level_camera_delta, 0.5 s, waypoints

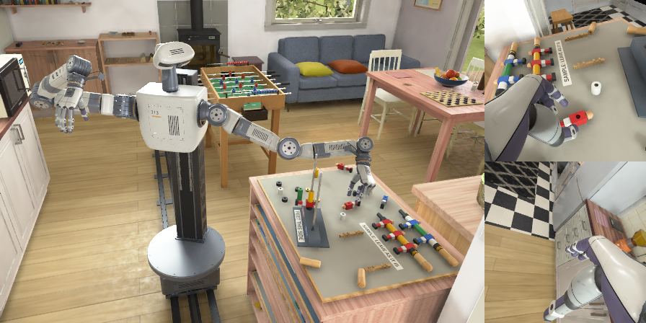R -630 576 1295, 0 100 0, -18 0 -98, 96, tips 15 -12 123, 21 106 124, 4 106 125, -13 107 122, -28 104 102. L 483 865 1244, -40 90 -17, -38 1 93, 21, tips 15 -22 124, 15 -72 125, 6 -43 74, -10 -40 66, -21 -39 60. Base. Camera 932, 1 49 87, 100 -2 0

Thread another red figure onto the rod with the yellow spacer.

R500500500 L484535492500500500501t500500500i500500500m500500500r500499499l501500499 B500500500
